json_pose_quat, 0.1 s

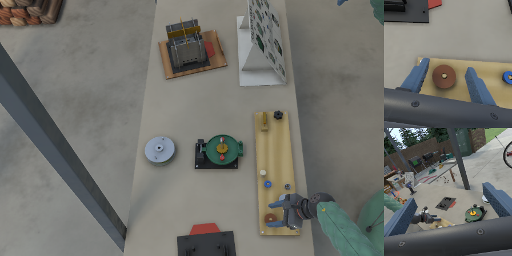R 688 -109 561, 44 89 -7, 89 -45 -12, 110. L 670 467 57, 72 13 -68, 18 -98 0, 61. Camera 589 1027 1484, 29 -48 -83, -92 -37 -10
{"right": {"position": [0.688, -0.109, 0.561], "rotation": [0.393, -0.643, -0.350, -0.556], "gripper": 0.110}, "left": {"position": [0.670, 0.467, 0.057], "rotation": [0.037, -0.913, -0.085, -0.397], "gripper": 0.061}}

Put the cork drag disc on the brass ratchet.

{"right": {"position": [0.687, -0.109, 0.561], "rotation": [0.393, -0.643, -0.350, -0.557]}, "left": {"position": [0.670, 0.467, 0.054]}}
